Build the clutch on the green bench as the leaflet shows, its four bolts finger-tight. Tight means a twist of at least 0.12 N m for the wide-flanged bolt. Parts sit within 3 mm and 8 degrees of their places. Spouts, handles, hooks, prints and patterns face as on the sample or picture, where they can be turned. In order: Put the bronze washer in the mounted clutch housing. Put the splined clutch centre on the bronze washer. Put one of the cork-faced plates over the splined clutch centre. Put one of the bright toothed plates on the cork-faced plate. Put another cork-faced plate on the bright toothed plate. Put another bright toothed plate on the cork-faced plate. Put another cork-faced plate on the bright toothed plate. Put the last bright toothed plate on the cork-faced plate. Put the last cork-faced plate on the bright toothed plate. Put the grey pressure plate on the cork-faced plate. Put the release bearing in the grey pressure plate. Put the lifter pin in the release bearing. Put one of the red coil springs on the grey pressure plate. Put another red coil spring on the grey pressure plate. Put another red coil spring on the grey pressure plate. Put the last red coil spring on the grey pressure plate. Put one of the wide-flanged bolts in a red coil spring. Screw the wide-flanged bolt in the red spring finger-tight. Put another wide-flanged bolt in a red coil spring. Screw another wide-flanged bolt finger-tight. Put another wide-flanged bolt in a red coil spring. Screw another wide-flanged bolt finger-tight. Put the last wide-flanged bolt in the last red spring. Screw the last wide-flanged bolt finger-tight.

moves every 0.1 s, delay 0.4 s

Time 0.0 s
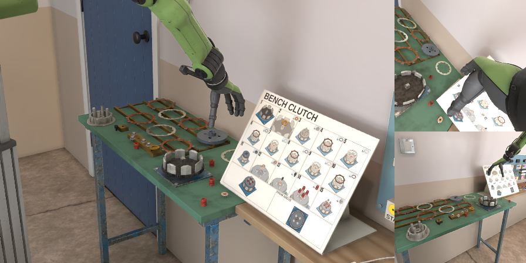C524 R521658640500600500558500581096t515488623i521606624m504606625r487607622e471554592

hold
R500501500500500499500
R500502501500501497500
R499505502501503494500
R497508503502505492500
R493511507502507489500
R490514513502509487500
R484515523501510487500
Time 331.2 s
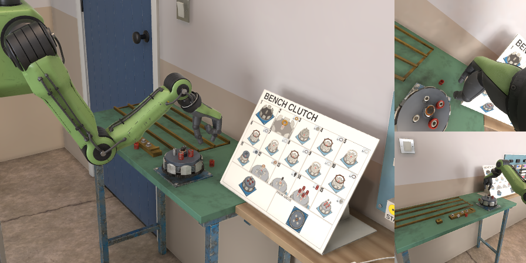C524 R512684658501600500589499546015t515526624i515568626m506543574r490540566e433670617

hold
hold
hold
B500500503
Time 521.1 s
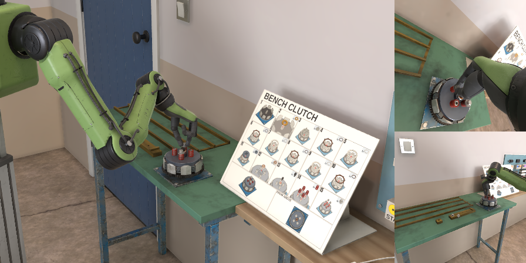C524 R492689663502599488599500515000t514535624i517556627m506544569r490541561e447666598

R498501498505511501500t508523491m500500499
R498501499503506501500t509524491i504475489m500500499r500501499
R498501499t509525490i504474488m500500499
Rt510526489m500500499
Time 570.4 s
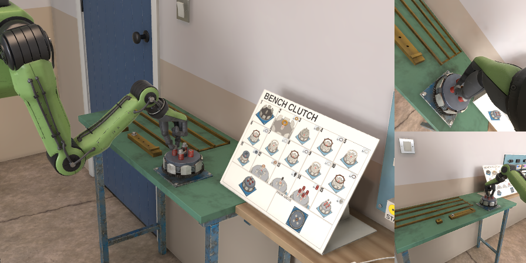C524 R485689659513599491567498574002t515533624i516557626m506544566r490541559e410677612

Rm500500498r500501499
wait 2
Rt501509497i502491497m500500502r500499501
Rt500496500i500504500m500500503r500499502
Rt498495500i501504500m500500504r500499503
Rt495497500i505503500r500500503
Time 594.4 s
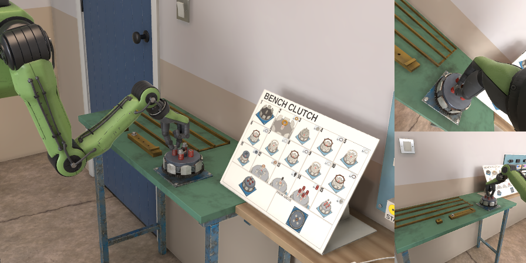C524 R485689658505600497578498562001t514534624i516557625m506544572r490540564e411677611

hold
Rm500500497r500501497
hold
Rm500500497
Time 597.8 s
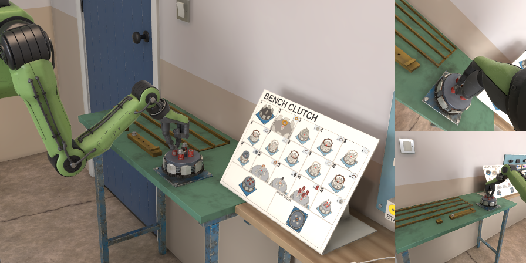C524 R485689659505600497578498562000t514535625i516555625m506545570r490542562e411677611

Rt492500500i507500500
Rt488504500i511496500
Rt489507500i510494500
Rt496508500i504493499
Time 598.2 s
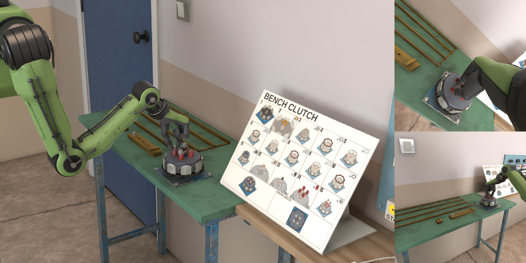C524 R485689658505600497578498562005t517532624i516559625m506545570r490542562e411677611

Rt506511499i496489497
Rt513514497i492485494
Rt515508498i494489496
Rt515508498i496490496
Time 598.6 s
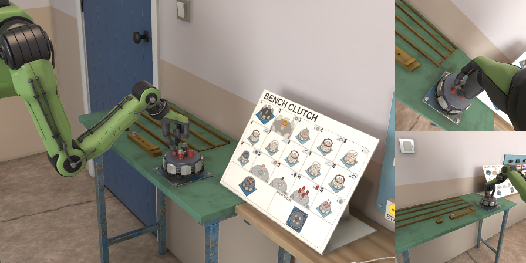C524 R485689658505600497578498562002t505534624i527557626m506545570r490542562e411677611

Rt514510497i497490496
Rt513513496i497489495
Rt513515495i497487494
Rt513516494i498486493
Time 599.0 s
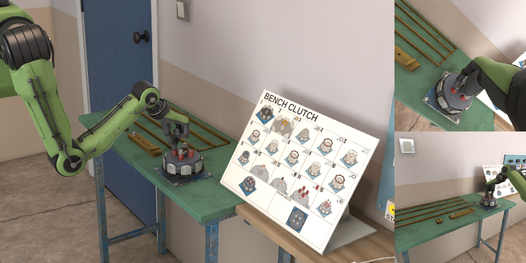C524 R485689659505600497578498562000t507539624i523552625m506545570r490542562e411677611

Rt512517493i498485493
Rt512518492i499484492
Rt511519492
Rt506500500i498502500
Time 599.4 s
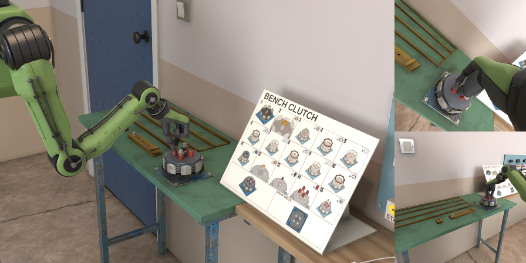C524 R485689659505600497578498562000t510536625i521554626m506545570r490542562e411677611

Rt505497500i495504500
Rt505495500i495506500
Rt501497500i499504500
Rt494499500i505502500
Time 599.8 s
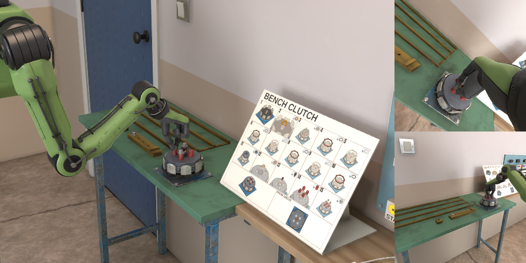C524 R485689659505600497578498562000t512535624i520554625m506545570r490542562e411677611

Rt489503500i510498500
Rt488507500i511494500
Rt493508499i507493499
Rt502510499i499490498
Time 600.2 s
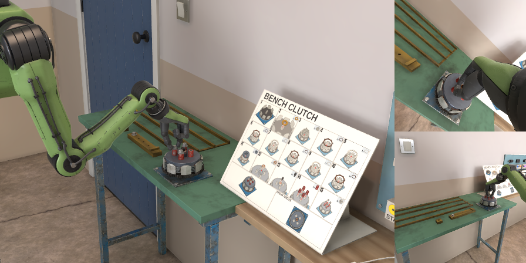C524 R485689659505600497578498562007t517531624i516560625m506545570r490542562e411677611

Rt511513498i494486496
Rt514514497i492484494
Rt515508499i494489496
Rt516509498i497490496
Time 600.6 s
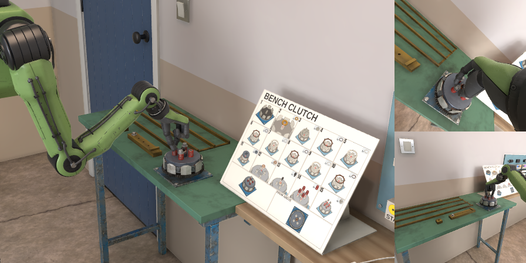C524 R485689658505600497578498562000t504536624i528555625m506545570r490542562e411677611

Rt516511496i500490495
Rt515514495i497488494
Rt514515494i496486492
Rt513516493
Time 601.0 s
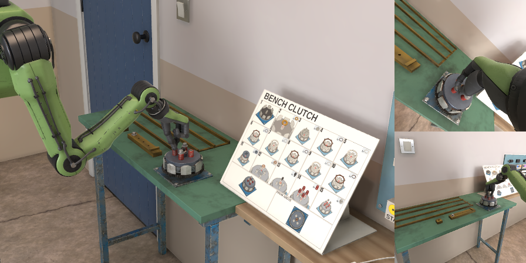C524 R485689659505600497578498562000t506538625i521553626m506545570r490542562e411677611

Ri498484492
Rt513518493i499484493
hold
Rt509498500i499503500
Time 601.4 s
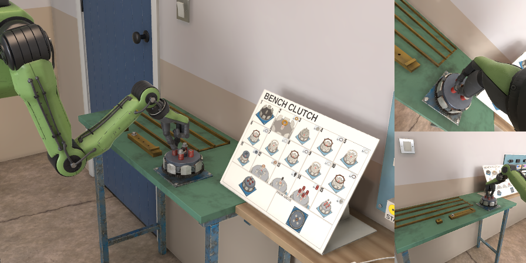C524 R485689659505600497578498563000t508537624i521554625m506545570r490542562e411677611

Rt509495500i497506500
Rt507495500
Rt499498500i503503500
Rt491501500i508499500
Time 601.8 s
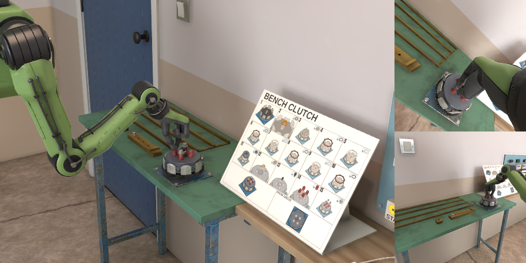C524 R485689659505600497578498563000t509536624i518555625m506545570r490542562e411677611

Rt488505500i511496500
Rt490507500i509494500
Rt498509500i502492499
Rt508512499i496488497
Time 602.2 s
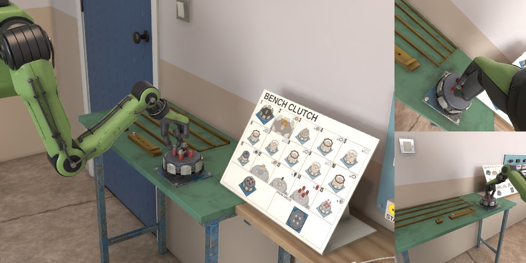C524 R485689659505600497578498562007t516531624i517560625m506545570r490542562e411677611

Rt514514497i493484494
Rt515508499i494489496
Rt514508498i494489495
Rt514510497
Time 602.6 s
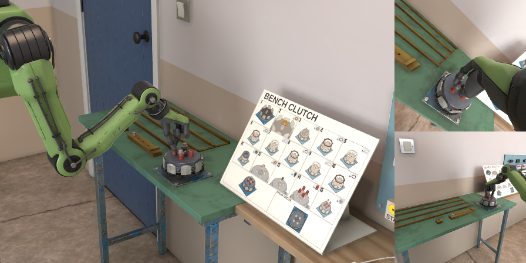C524 R485689658505600497578498562000t504537624i528554625m506545570r490542562e411677611

Rt513512496i495488494
Rt512514494i495487493
Rt513516494
Rt513517493
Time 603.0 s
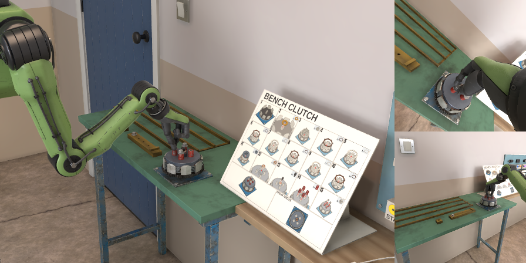C524 R485689658505600497578498562000t509538625i525552625m506545570r490542562e411677611

Rt513519493
hold
Rt508518493
Rt508509497i499493497
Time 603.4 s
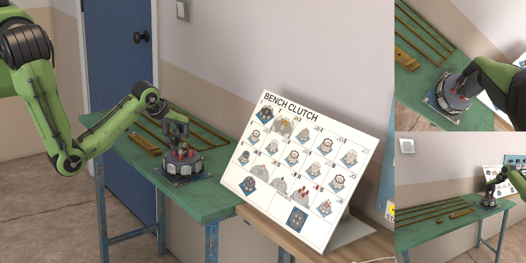C524 R485689659505600497578498563000t509535624i519553625m506545570r490542562e411677611

Rt508498500i498504500
Rt508495500i498508500
hold
Rt501498500i500503500
Ri502501500
hold
Ri499500500
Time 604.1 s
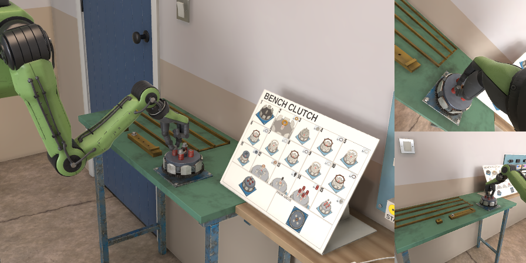C524 R485689659505600497578498563005t514532624i517558625m506545570r490542562e411677611

Rt500501500i497501500m500499503r500499502
Ri497501501m500499504r500498504
Ri499502500r500499503
R500500501497495499500t501505499i501496499m500500501r500500501
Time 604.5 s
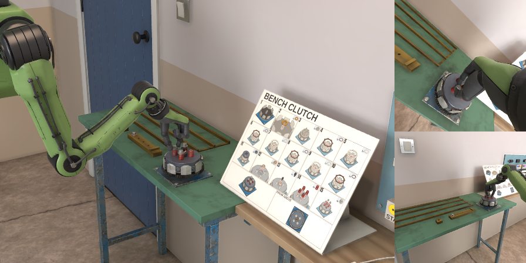C524 R485689658505600497578498562008t515530624i518561625m506545570r490542562e411677611

R499500501493488497500t500500501i500501500m500500501
R498500501491484494500t500499501i499501501
R498500502492484493500
R498500501493484492500
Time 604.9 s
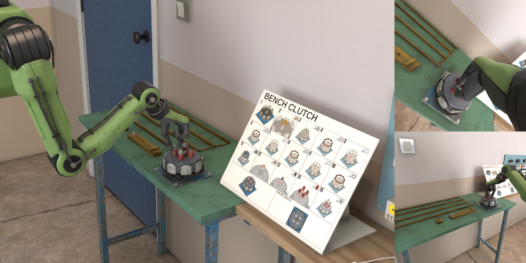C524 R485689658505600497578498562008t515530624i515563625m506544574r490540566e411677611

R498500501493484491500
R498500501494485490500
R497501501494486490500
R497501500495487489500
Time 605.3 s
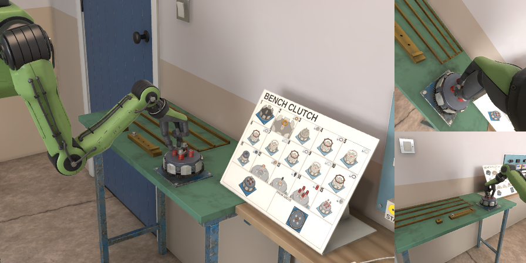C524 R485689659514598488564500577008t515531625i515563626m506544574r490540566e410677613

R498501500495489489500
R499500500497493493500
R499500500499497497500
hold
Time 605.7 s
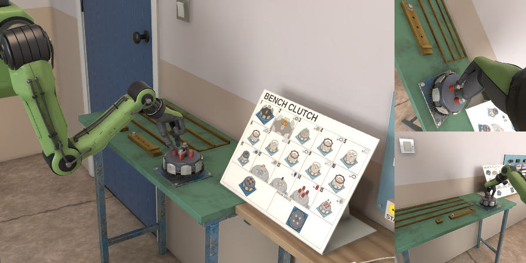C524 R485689659531594484546500589008t515531625i515563626m506544575r490540566e406678613

hold
hold
hold
hold
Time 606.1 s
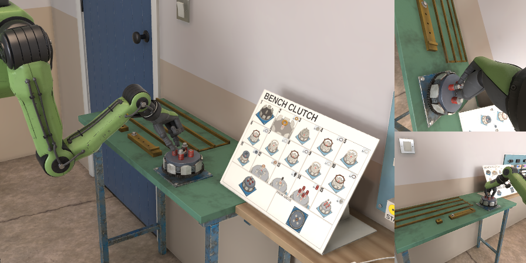C524 R484689659542589484535500593008t515531625i515563626m506544575r490540566e402678613

R499500501
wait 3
Rt500507500i501494500
R501500500
Rt500507500i501493500
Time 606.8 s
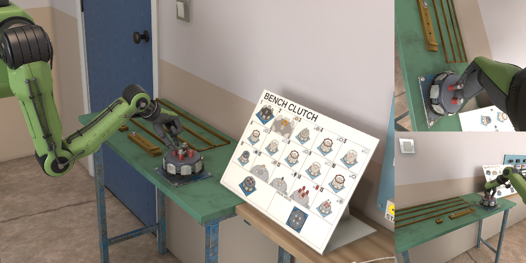C524 R484689659542589484535500594008t515531625i515563626m506544575r490540566e401678613

R500500500t500501499i501493499
Rt501515495i502486495m500500498r500500499
R500501500500501501500t503529488i505474487m500500497r500500497
R501500500501503504500t504534484i506470484m500500497
R501500500502506506500t503527489i504478489m500500497r500500497
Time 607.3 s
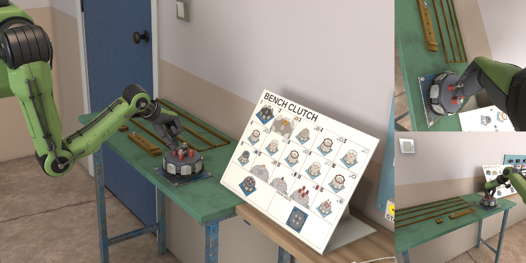C524 R484689659542589484535500593002t515534626i516558627m506544575r490540566e402678613

R502500500503508507500t503519493i503484494m500500497r500500497
R502500499504509508500m500500497
R502500499504509508500t504523491i503481491m500500497r500500497
R502500500504510507500t504521492i503481492m500500497
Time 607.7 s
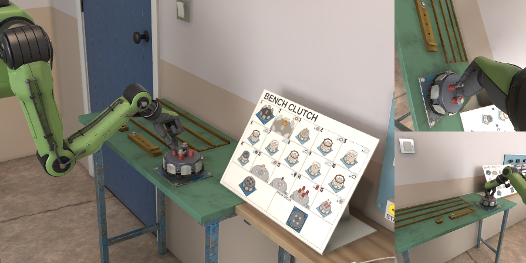C524 R484689659539591484538500592000t514536625i516556626m506544571r490541563e403678613

R502500499504510507500t504519493i502484493m500500497r500501497
R501501499504510507500t504521492i499483493m500500497
R501502500504510507500t506524490i498480490m500500497r500501498
R501501499504510506500t509528488i502476488m500501498r500501499
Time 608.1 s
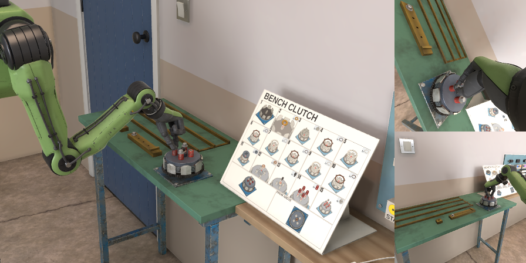C524 R485689659527595485550500587000t514535625i518556626m506544568r490541559e407678613

R502501498505511506500t511531486i505474487r500501499
R502501498504510505500t513535483i506472485m500501499r500501499
R502501498502506503500t514538480i507469482
Rt515537481
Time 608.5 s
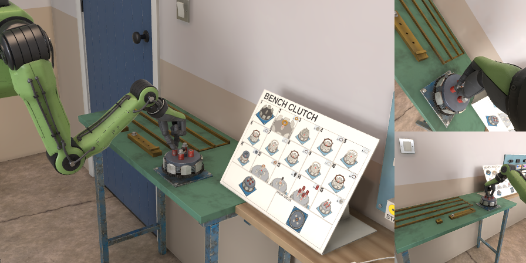C524 R484689659515598488562500578000t510536624i516555625m506544564r490542556e409677613

R501501499500501500500
Rt516537481
hold
R501501499500501500500
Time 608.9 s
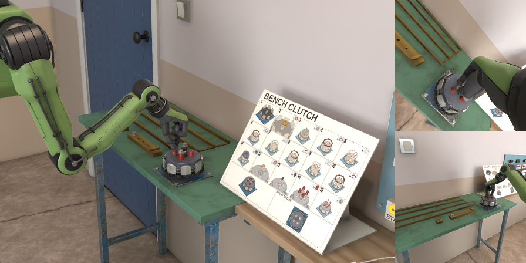C524 R484689659508599491571500571000t509537624i517555625m506545563r490543555e411677613

R501501498502505501500t517537481
R502501498505509502500
R502501498506511502500
R501500498507511502500t518537480i506470483
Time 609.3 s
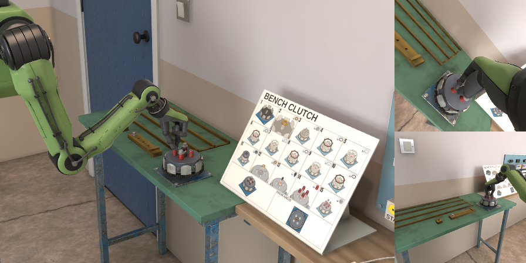C524 R484689659508599492571500570000t509537624i517555625m506545563r490543555e411677613

R501500497507511502500
R502501497507511503500t520537480
R502501498506511503500
R502500498506510503500
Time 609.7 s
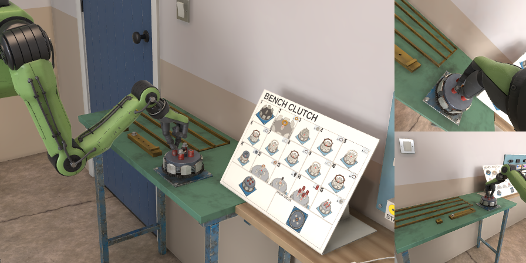C524 R485689659504600498579498561000t508537624i517555625m506545563r490543555e411677612

R502500498504506502500t521537480
hold
hold
Rt516529487i504476488
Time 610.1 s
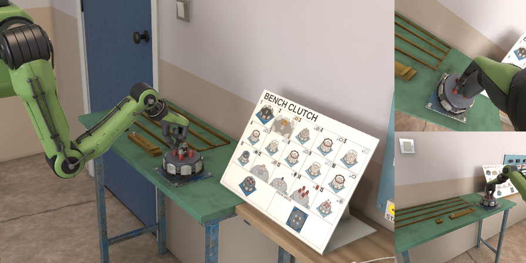C524 R485689659501600508588496548000t508537624i517555625m506545563r490543555e410678609

Rt507510497i501491497
Rt500499500i500501500
R501501499t500498500i500502500
R501501499500500500500t501497500i500503500
Rt501497500i500503500
Rt504492500i498508499m500499505r500498505
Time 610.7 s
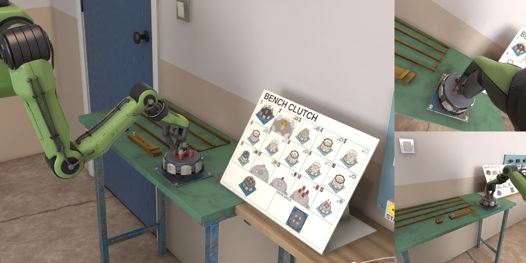C524 R485689659500600510589496545000t508536624i517556625m506545563r490543555e410678609

Rt505493501i498507500m500499506r500499505
Rt505497500i498504500r500499505
Rt503500500m500498505r500499506
Rt502501500
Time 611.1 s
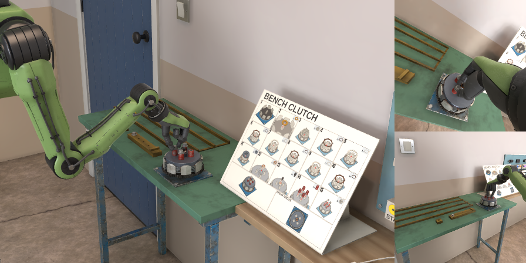C524 R485690658500600510589496545005t508532624i517560625m506545563r490543556e410678609

Rm500499504r500499504
hold
hold
Rm500501501
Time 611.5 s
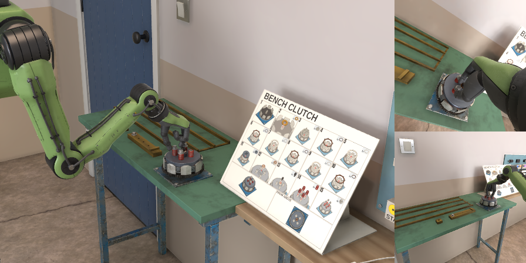C524 R485690658500600510589496545011t514528624i515566625m506543570r490541564e410678609

R499498501497496500500
R499496502494491499500m500501501
R499494503492489499500
R499493502493489499500
R500491501495492499500
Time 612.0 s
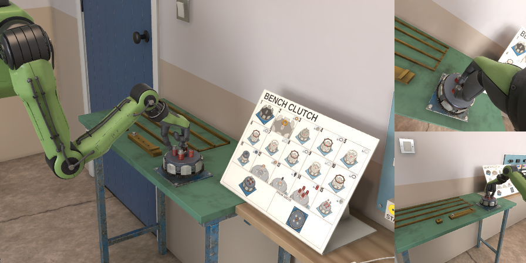C524 R485689658500600509589496545011t515528624i515565625m507543573r490540566e410678609

R500489500497495499500
R500490500499497499500
R500492500
R500495500
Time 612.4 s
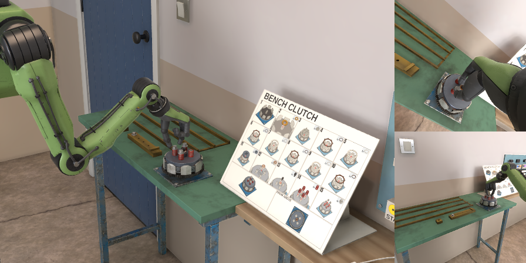C524 R485687659501600499581500558011t515528624i515565625m507543574r490540566e412677612

hold
hold
hold
R500498501
